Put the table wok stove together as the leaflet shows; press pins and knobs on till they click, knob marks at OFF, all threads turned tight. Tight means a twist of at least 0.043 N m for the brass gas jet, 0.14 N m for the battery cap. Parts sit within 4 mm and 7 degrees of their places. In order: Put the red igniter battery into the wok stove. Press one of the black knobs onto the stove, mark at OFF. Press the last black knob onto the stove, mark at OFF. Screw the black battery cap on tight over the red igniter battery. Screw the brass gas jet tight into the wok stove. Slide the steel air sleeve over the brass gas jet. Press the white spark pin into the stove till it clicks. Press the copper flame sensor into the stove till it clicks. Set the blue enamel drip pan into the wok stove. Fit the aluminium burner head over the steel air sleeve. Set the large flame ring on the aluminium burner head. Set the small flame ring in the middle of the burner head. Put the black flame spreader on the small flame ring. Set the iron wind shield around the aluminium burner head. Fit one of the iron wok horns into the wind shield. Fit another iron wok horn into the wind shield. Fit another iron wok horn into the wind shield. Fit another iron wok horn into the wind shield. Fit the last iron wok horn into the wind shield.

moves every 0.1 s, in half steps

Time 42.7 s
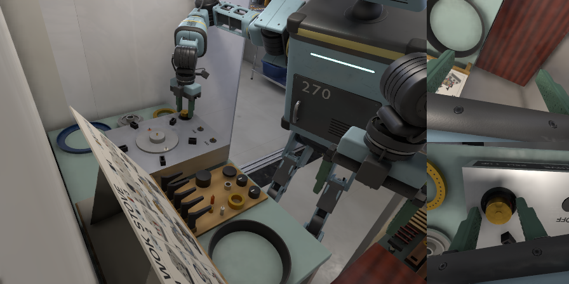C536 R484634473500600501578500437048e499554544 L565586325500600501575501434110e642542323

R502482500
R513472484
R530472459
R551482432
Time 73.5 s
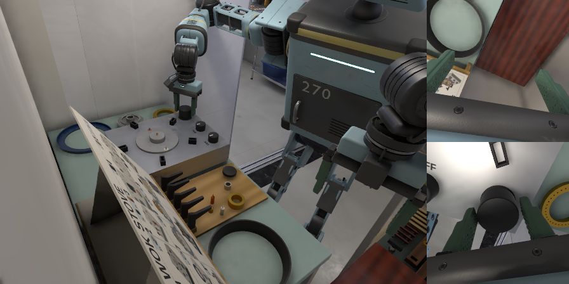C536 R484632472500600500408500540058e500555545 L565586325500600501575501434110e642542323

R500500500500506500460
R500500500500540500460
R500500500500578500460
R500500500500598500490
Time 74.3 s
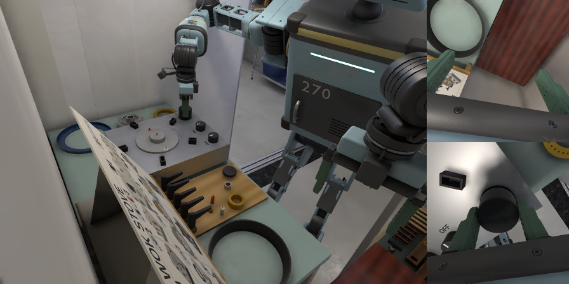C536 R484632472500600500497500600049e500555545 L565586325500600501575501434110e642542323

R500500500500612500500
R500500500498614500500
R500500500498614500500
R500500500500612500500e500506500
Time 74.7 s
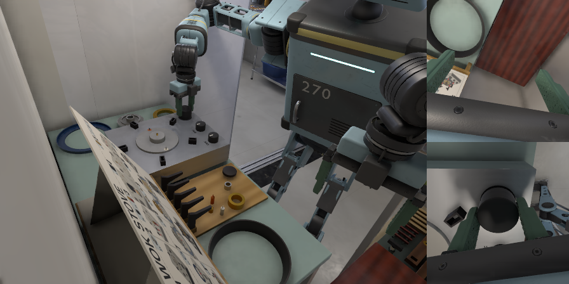C536 R484632473500600500574499567049e500555545 L565586325500600501575501434110e642542323

R500500498498612500500
R500500498498612500500
R500500500500612500500
R500502500500612500500
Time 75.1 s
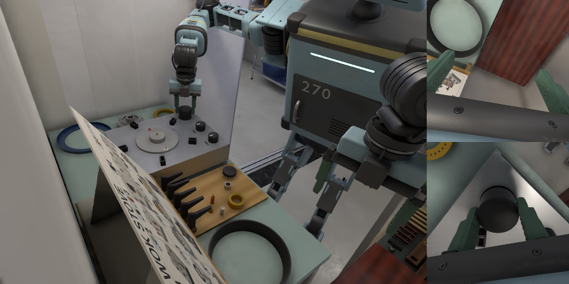C536 R485632473500600500599500489049e500555545 L565586325500600501575501434110e642542323

R500502500498612500500
R500500500498612500500e502506500
R500500500500612498500
R500500500500614498500
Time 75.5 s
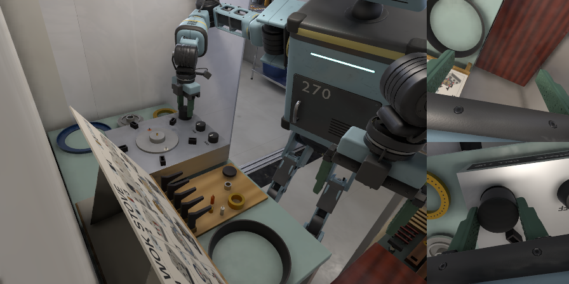C536 R485633473500600500557500418049e500556545 L565586325500600501575501434110e642542323

R500500500498614500500
R500500500498612500500
R500500500498612498500
R500500500498612500500
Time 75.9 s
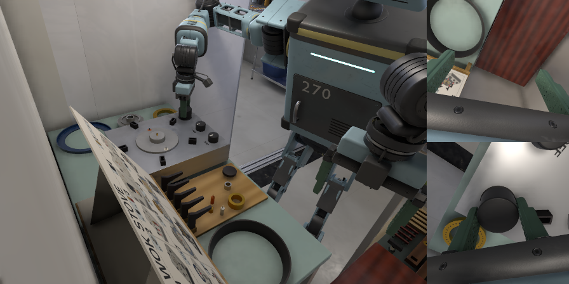C536 R485633472501600500475501403049e500556545 L565586325500600501575501434110e642542323

R500500500500612500500e500506500
R500500500500612500500
R500500500498612500500
R500500500500610500500
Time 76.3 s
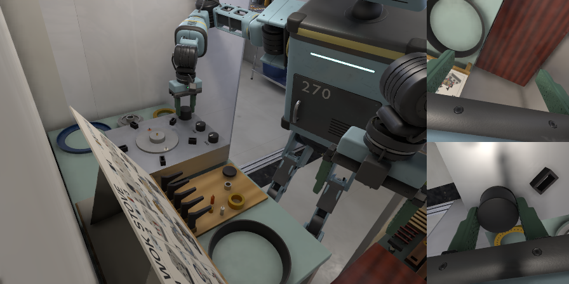C536 R485633472501600500411501455049e500556545 L565586325500600501575501434110e642542323

R500500500500576500500
hold
hold
R500500500500500500500
hold
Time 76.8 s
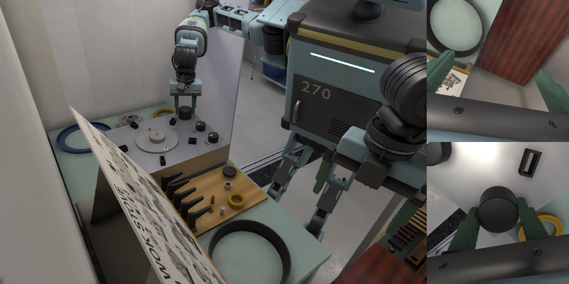C536 R485633472501600500401501487049e500556545 L565586325500600501575501434110e642542323

R500500500500498500510
R500500500500468500509
R500500500500430500500
R500500500500404500500
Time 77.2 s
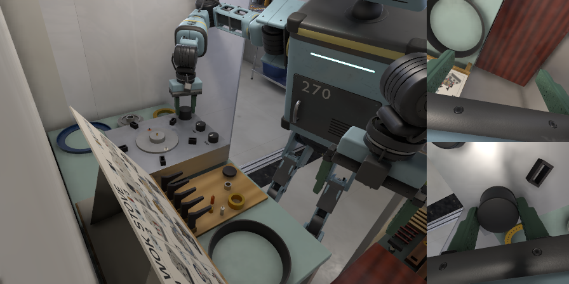C536 R485633472501600500412501453057e500556545 L565586325500600501575501434110e642542323

R500500500500392500500e501504504
R500500500500388500500
R500500500500388500500
R500502500500388500500
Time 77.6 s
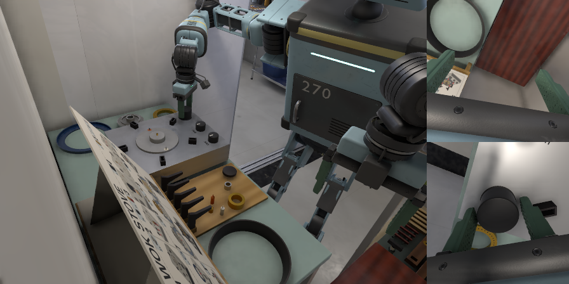C536 R485633472501600500476500403058e500556545 L565586325500600501575501434110e642542323

R500500500500388500500
R500500500500388500500
R500500500500388500500
R500500500500388502500e502504502
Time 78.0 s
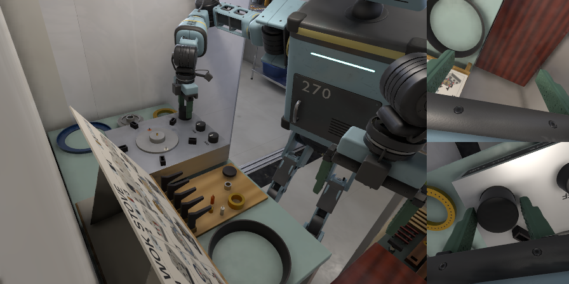C536 R485633472501600500558500418058e500555544 L565586325500600501575501434110e642542323

R500500500500388500500
R500500500500386500500
R500500500500386500500
R500500500500388500500
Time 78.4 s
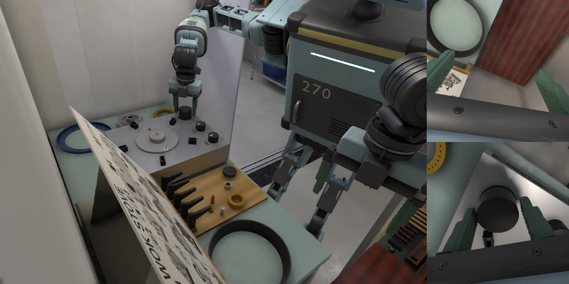C536 R485633472501600500600499491058e500556545 L565586325500600501575501434110e642542323

R500500500500388500500
R500500500500388500500
R500500500500388502500
R500500500500388502500e502504502
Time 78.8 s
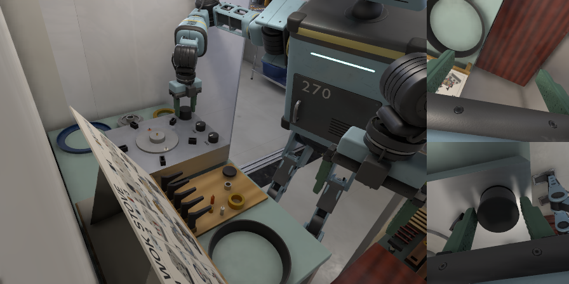C536 R485633472500600500573500569058e500555544 L565586325500600501575501434110e642542323

R500500502500388500500
R500500500500388500500
R500500500500388500500
R500500500500388500500
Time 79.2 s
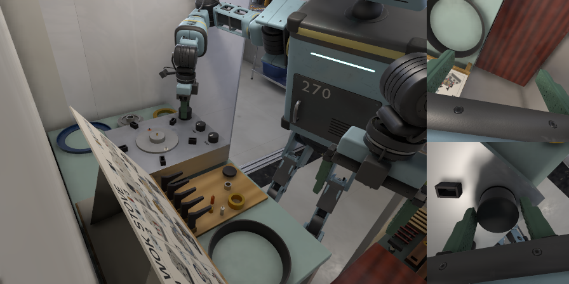C536 R485633472501600500496500600058e500555544 L565586325500600501575501434110e642542323

R500500500500388500500
R500500500500388502500
R500500500500388502500e502502502
R500498500500388500500
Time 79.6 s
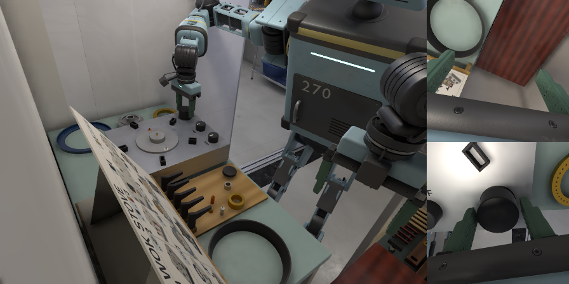C536 R485633472500600500429500571058e500555545 L565586325500600501575501434110e642542323

R500500500500416500500
R500502500500462500500
hold
hold
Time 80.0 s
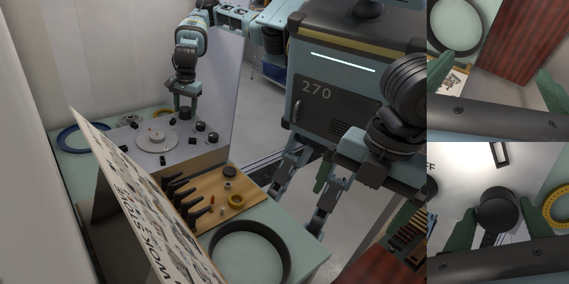C536 R485633472500600500408500539058e500555544 L565586325500600501575501434110e642542323

R500500500500508500460
R500500500500540500460
R500500500500578500460
R500500500500600498490
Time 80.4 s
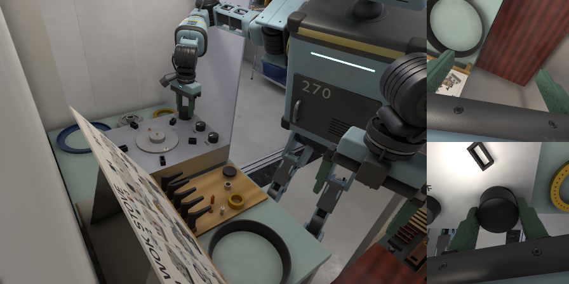C536 R484633472500600500431500572049e500555544 L565586325500600501575501434110e642542323

R500500500500608498490e501504504
R500500500500612500490
R500500500500612500500
R500500500500612500500
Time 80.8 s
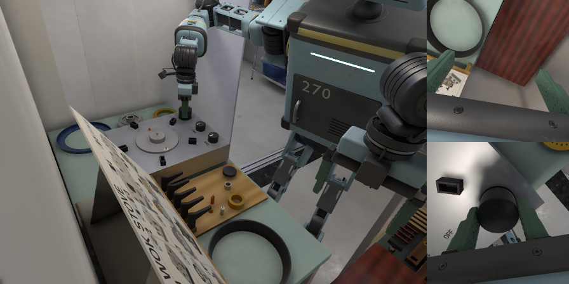C536 R484633472501600500508500600049e500555544 L565586325500600501575501434110e642542323

R500500500500612500500
R500500500498612500500
R500500500498612500500e502504500
R500500500500612500500
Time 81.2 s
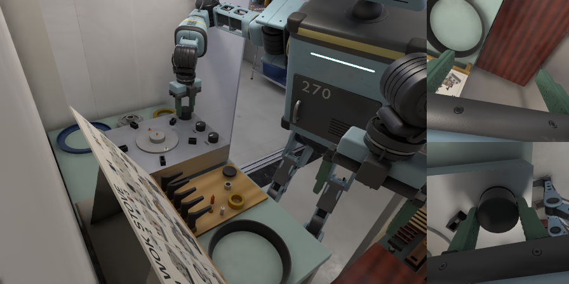C536 R485633472501600500580499560049e500555544 L565586325500600501575501434110e642542323

R500500500500614500500
R500500500498614500500
R500500500498612500500
R500500500500612500500
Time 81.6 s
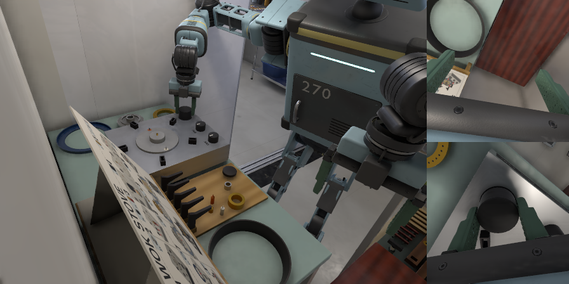C536 R485633472501600500598500479049e500555544 L565586325500600501575501434110e642542323

R500500500500612500500e500506500
R500500500500612500500
R500500500500612500500
R500500500498614500500
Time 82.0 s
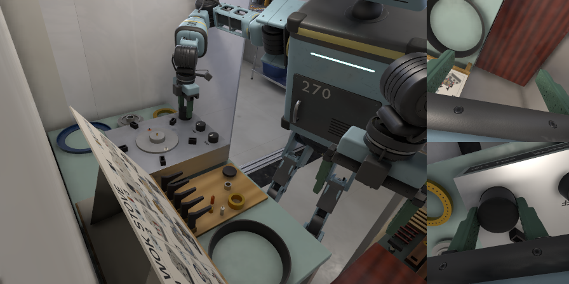C536 R485633472500600500548500412049e500556545 L565586325500600501575501434110e642542323

R500500500498614500500
R500500500500612498500
R500500500498612498500e503506505
R500500500498612500500
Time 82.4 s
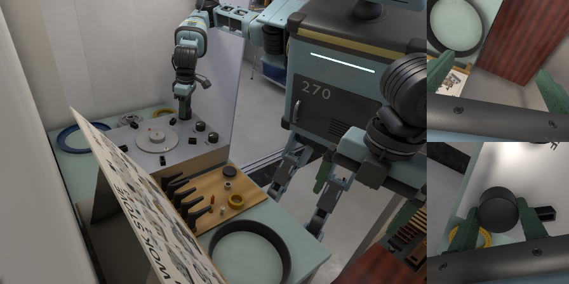C536 R485633472501600500465500406049e500556545 L565586325500600501575501434110e642542323

R500500500500612500500
R500500500500612500500
R500500500500612500500
R500500500500610500500
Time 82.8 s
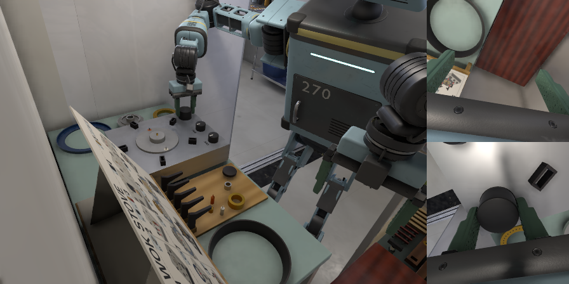C536 R485634472501600500407501464049e500556545 L565586325500600501575501434110e642542323

R500500500500574500500
R500500500500530500500
hold
hold
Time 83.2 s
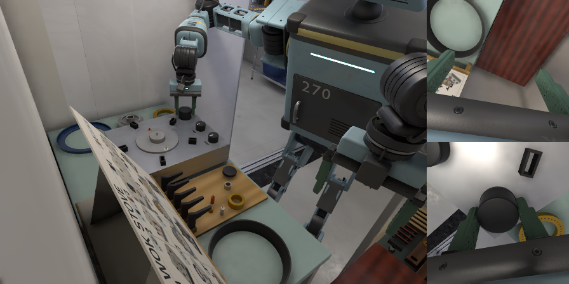C536 R485634472501600500401501487049e500556544 L565586325500600501575501434110e642542323

R500500500500474500510
R500500500500446500509
R500500500500418500500
R500500500500394500500e500504500
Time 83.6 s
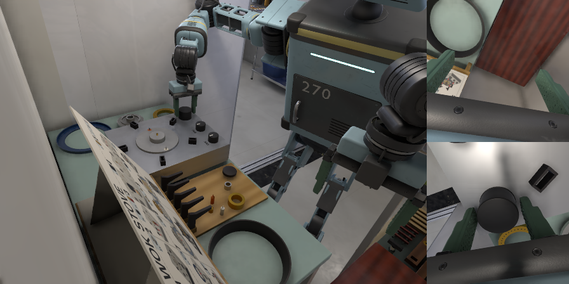C536 R485634472501600500418501443058e500556544 L565586325500600501575501434110e642542323

R500500500500384500500
R500498500498382500500
R500500500500384500500
R500500500500384502500
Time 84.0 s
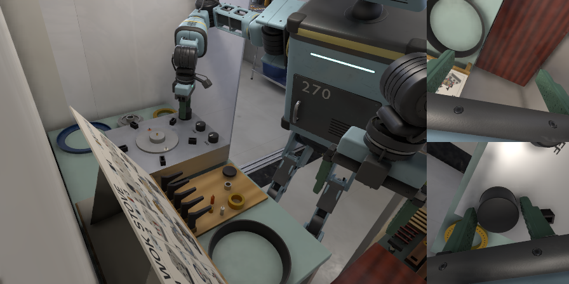C536 R485634472501600500493500400058e500556545 L565586325500600501575501434110e642542323

R500500500500382500500
R500500500500382500500e500506500
R500500500500384500500
R500500500500384502500
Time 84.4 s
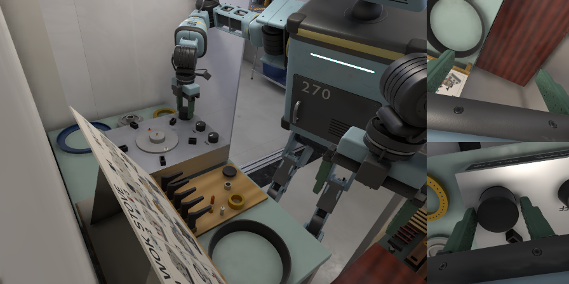C536 R485634472501600500573499432058e500556545 L565586325500600501575501434110e642542323

R500500500500382502500
R500500500500382500500
R500500500502384500500
R500500500500384500500
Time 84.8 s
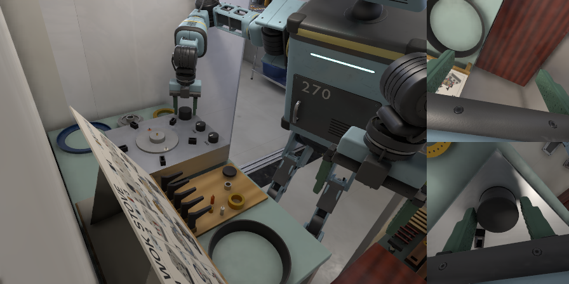C536 R485634472501600500599499514058e500555544 L565586325500600501575501434110e642542323

R500500500500384500500e501504504
R500500502500384502500
R500500500500382502500
R500502500500382500500
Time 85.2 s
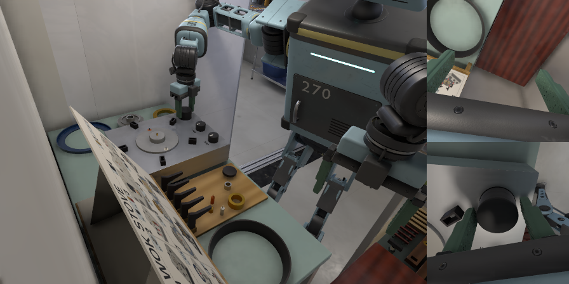C536 R485634472501600500552500586058e500556545 L565586325500600501575501434110e642542323

R500500498500382500500
R500500500500384500500
R500500500500384502500
R500500500500392502500e502504502
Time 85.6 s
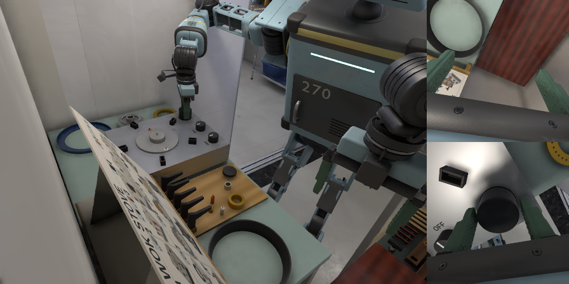C536 R485634472500600500467500594058e500555544 L565586325500600501575501434110e642542323

R500498500500432500500
R500500500500476500500
hold
R500500500
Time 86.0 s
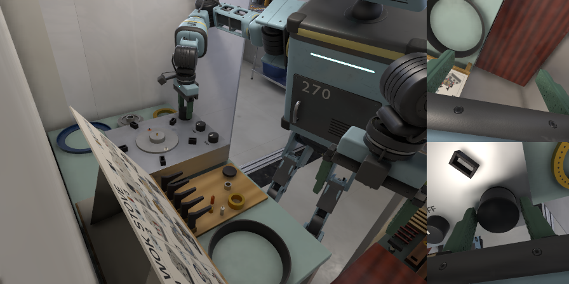C536 R485634472500600500449500586058e500556544 L565586325500600501575501434110e642542323

R500500500500504500460
R500500500500520500460
R500500500500540500460
R500500500500560500490
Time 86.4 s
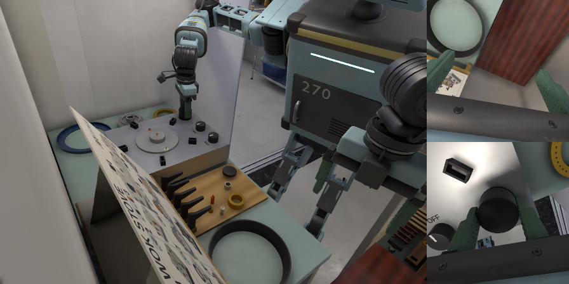C536 R484634472500600500468500595049e500556544 L565586325500600501575501434110e642542323

R500500500500576500490
R500500500500586498490
R500500500500592498500
R500500500500586500500
